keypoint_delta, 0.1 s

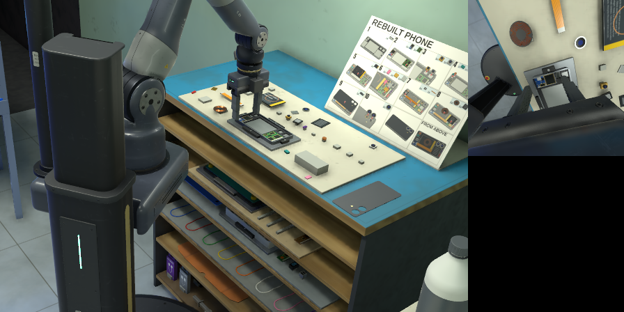R 81 834 1657, 0 100 0, 80 0 61, 62. Base. Camera 879, 3 51 86, 100 -6 0

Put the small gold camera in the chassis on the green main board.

R511496502531500524468500476 B500500500
